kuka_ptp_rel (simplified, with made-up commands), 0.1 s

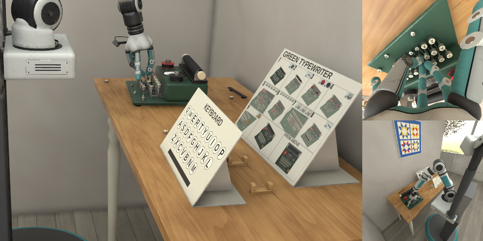R joints -38 22 126 -27 23 66, 452 251 84, 26 -2 -97, 96 -8 26, 5, tips 0 -10 147, 113 -37 129, 7 8 147, -7 8 147, -113 -37 129. Torso joints 669. Base. Camera 26 -1667 580, 27 90 -33, 96 -27 7

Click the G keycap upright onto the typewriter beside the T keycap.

PTP_REL {A1 -0.05, A2 -0.77, A3 0.48, A4 0.28, A5 0.27, A6 -0.25}
GRIP(3.5)
